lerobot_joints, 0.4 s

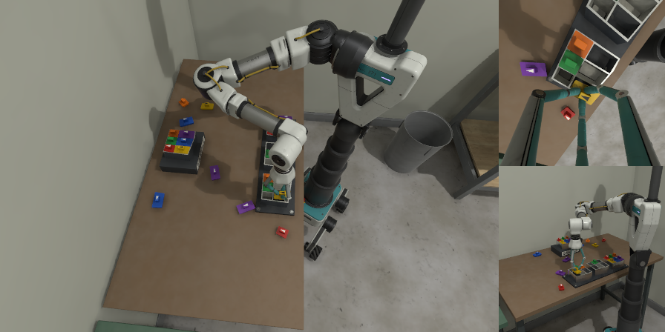R joints 70 46 -91 137 71 -87 -29, 378 -89 960, -3 5 -100, -50 86 6, 10, tips 0 -9 198, 10 6 199, -11 7 199. Torso joints 474. Base. Camera 817 74 1946, -41 -29 -86, -58 81 0
{"j1.pos": 70.4, "j2.pos": 46.0, "j3.pos": -90.6, "j4.pos": 137.1, "j5.pos": 71.2, "j6.pos": -87.3, "j7.pos": -28.9, "grip.pos": 6, "thumb_x.pos": 0.0, "thumb_y.pos": -9.5, "thumb_z.pos": 198.4, "index_x.pos": 9.9, "index_y.pos": 5.7, "index_z.pos": 199.1, "middle_x.pos": -11.1, "middle_y.pos": 7.0, "middle_z.pos": 198.9, "t1.pos": 473.6, "forward.pos": 0.0, "left.pos": 0.0, "turn_left.pos": 0.0}

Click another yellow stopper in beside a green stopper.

{"j1.pos": 69.6, "j2.pos": 46.1, "j3.pos": -91.0, "j4.pos": 136.7, "j5.pos": 70.2, "j6.pos": -86.7, "j7.pos": -29.2, "grip.pos": 0, "thumb_x.pos": 0.0, "thumb_y.pos": 0.9, "thumb_z.pos": 195.0, "index_x.pos": -13.1, "index_y.pos": -2.5, "index_z.pos": 189.1, "middle_x.pos": 12.6, "middle_y.pos": -2.5, "middle_z.pos": 188.9, "t1.pos": 473.6, "forward.pos": 0.1, "left.pos": -0.2, "turn_left.pos": 0.0}
